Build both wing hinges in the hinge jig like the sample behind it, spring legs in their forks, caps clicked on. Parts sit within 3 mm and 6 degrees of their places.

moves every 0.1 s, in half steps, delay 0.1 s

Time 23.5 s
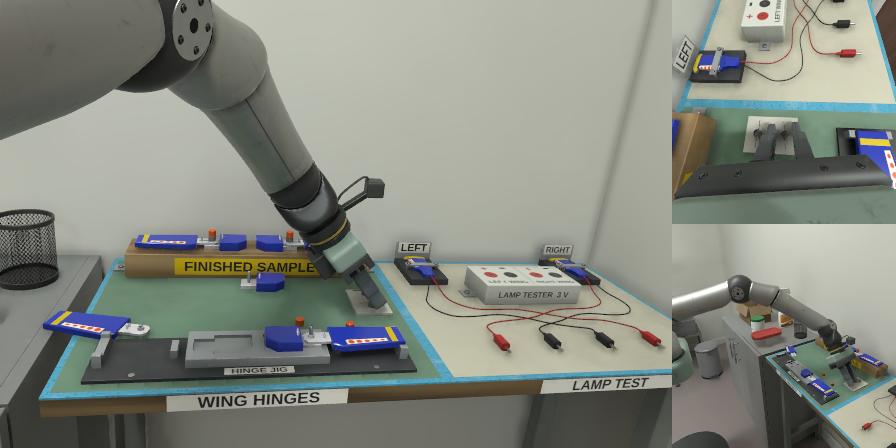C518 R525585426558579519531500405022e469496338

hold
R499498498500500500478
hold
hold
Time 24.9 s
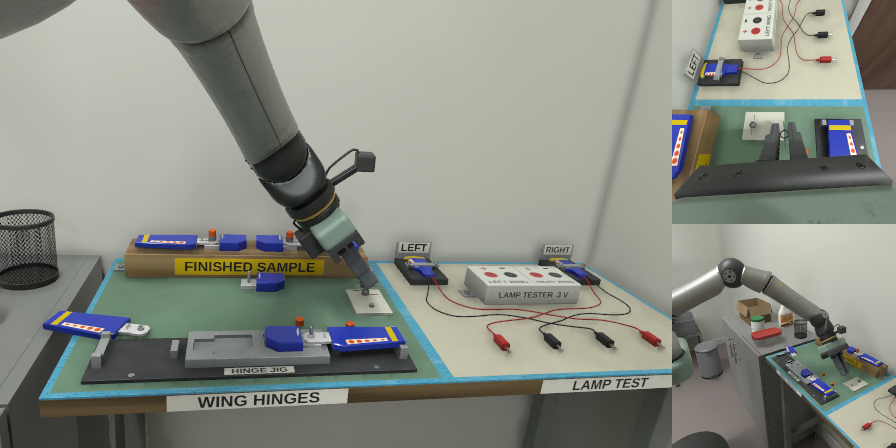C518 R518574415559579518527501404012e464475331

R447504417500510500500
R453504425499510498500
R461504437497510499500
R473504455
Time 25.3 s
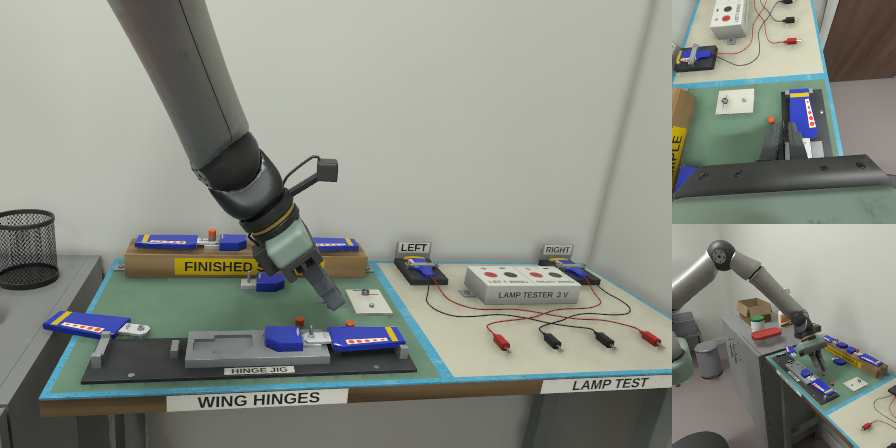C518 R507575398561578513521501402012e455465326

R484502472500504500500
R492500488
hold
R500502500498500501500
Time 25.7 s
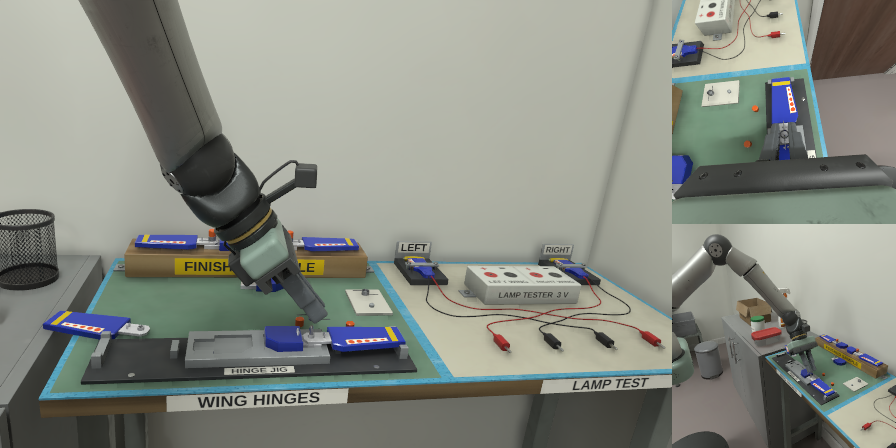C518 R503575393561578512518501402012e453463325

hold
hold
hold
hold
R500508500
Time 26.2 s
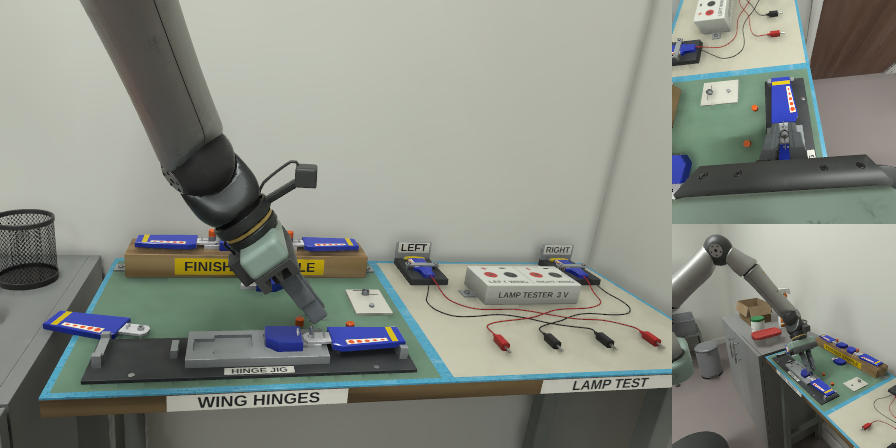C518 R503575393561579511518500402012e453463325

R497516499
R497518499
R500518500
R500518500
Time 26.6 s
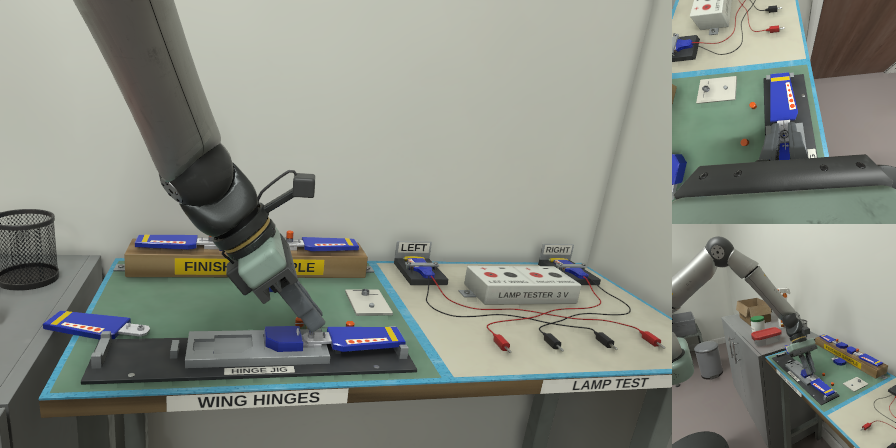C518 R503579392561578511518500402012e453465327

R500516500
R500510500
hold
hold
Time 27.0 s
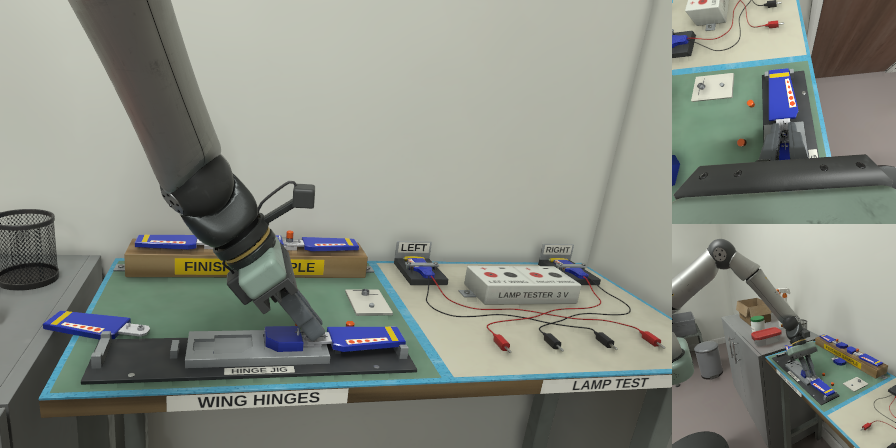C518 R503581392561578511518500402012e453467328

hold
R498502501500500500510
R498502501500500500508
hold
hold
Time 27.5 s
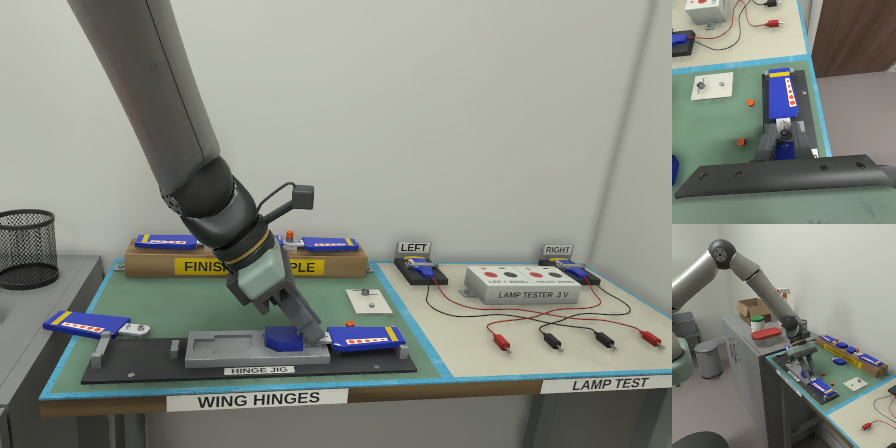C518 R503581393561578511518500402020e453467328

hold
hold
R499482503
R496464509500498500500
R480466535501492502500
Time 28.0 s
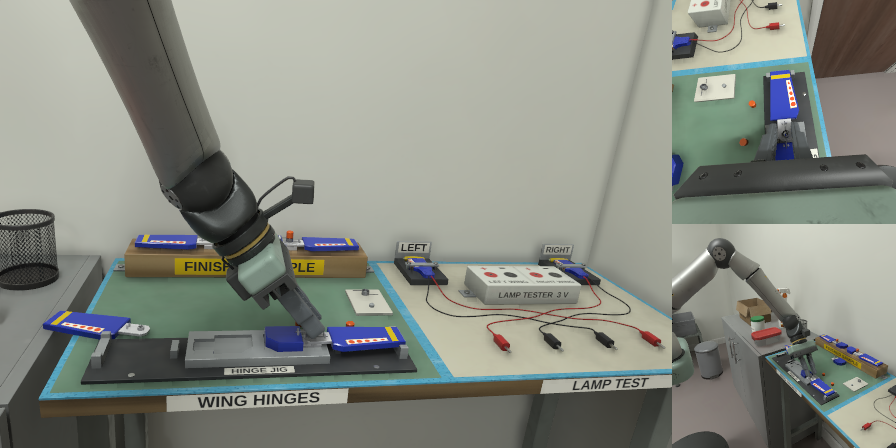C518 R503577393561578512519500402020e453465327

R462478566501488502496
R452490583500484500500e499526521
R448496587500482500500
R449500589500482500500
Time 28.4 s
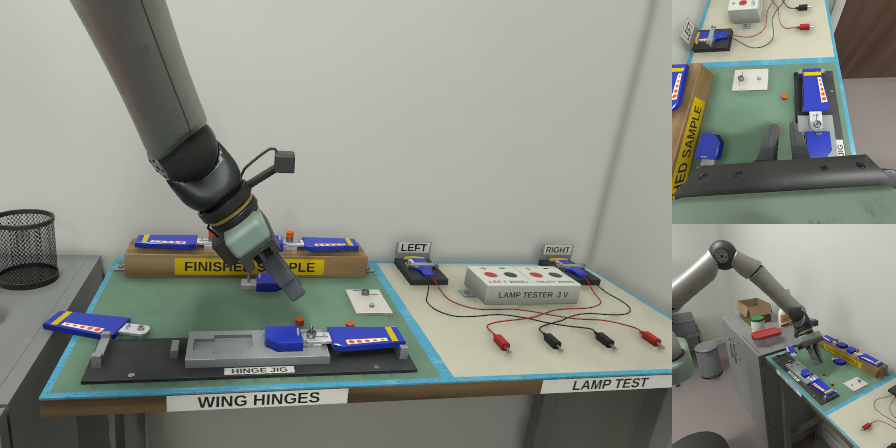C518 R493574410559579518529500404016e452469330

R447502590500482500500
R449502589501482502500
R451500585501484502500
R456506576500484500500
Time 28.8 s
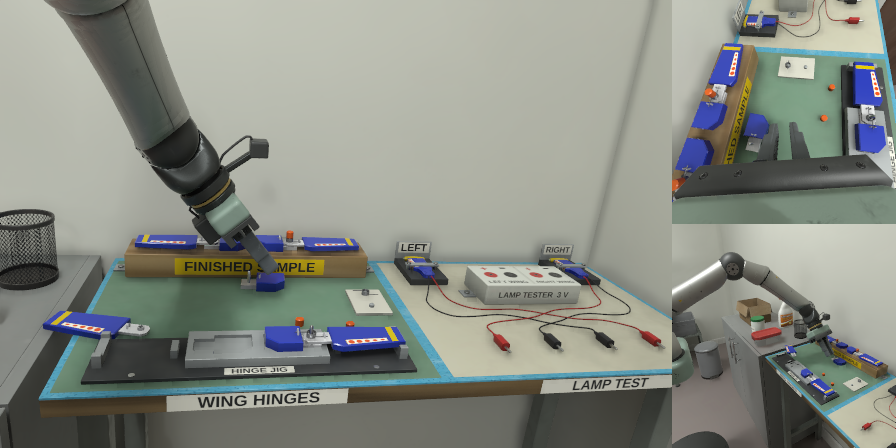C518 R482574429555579525541500409016e450480337

R462516562500488500500
R481520534500492500500
R493520513
R499512503
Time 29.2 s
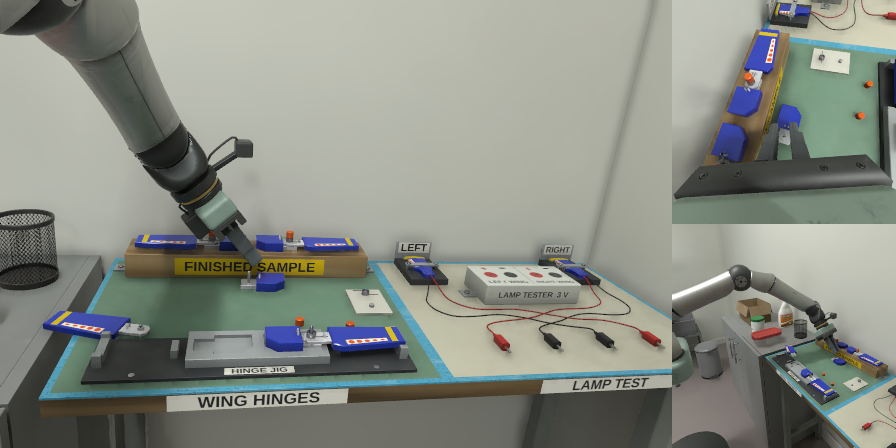C518 R477577438553580528547500412016e448488341

hold
hold
hold
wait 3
R500510500
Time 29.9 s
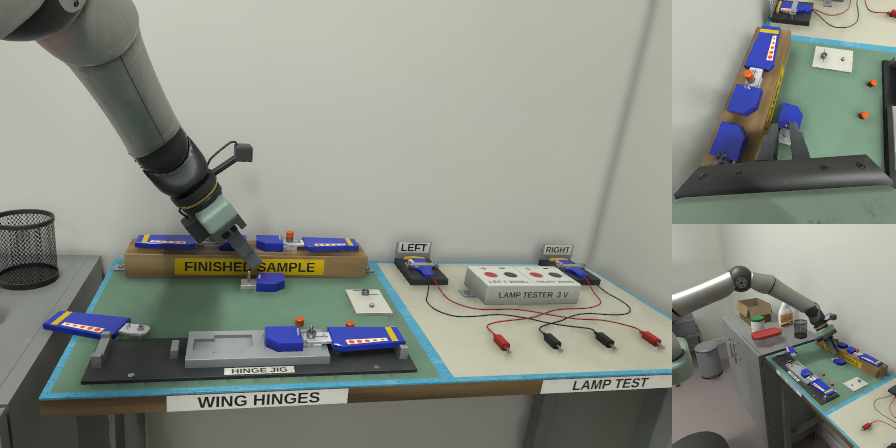C518 R477578438553580529547500412016e448489341

R500520500
R500522500
R500514500
R500508500
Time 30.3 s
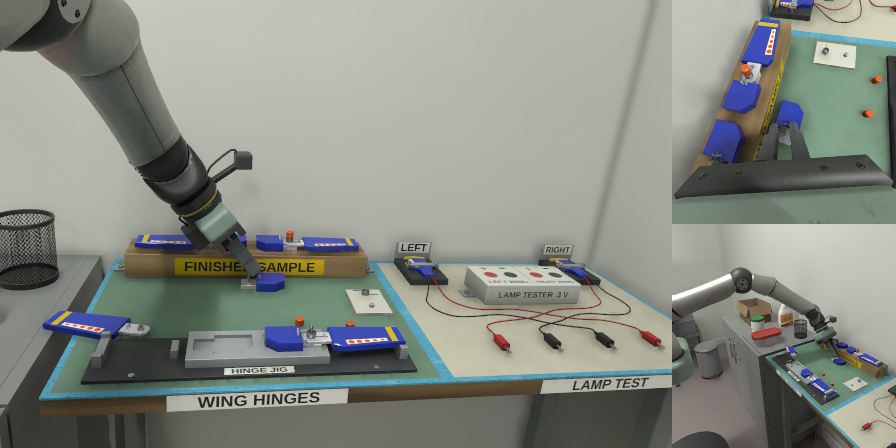C518 R477582438553580529547500412016e447492342

hold
hold
R500500500500500500485
hold
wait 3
